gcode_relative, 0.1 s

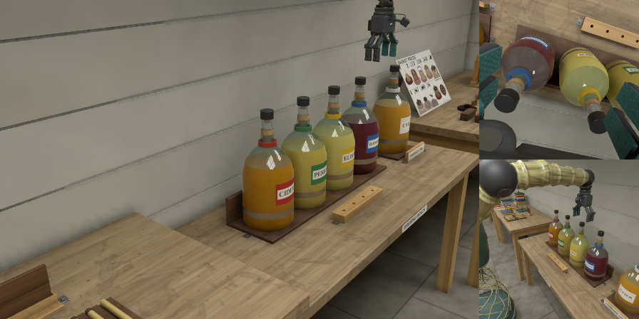R 773 -406 476, 1 0 -100, -9 100 0, 112. Base. Camera -131 1107 770, 69 -63 -36, -68 -73 -3

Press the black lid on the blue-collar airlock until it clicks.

M2
